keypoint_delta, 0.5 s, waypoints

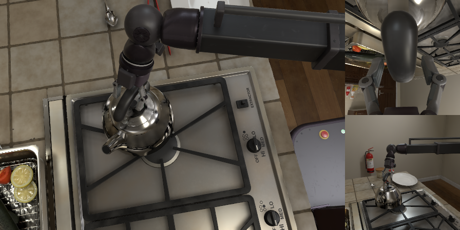R -104 692 251, -25 87 -43, 87 1 -50, 48. Camera 1845, -1 95 30, 100 1 0

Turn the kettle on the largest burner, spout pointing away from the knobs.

R500500500534500480466499519
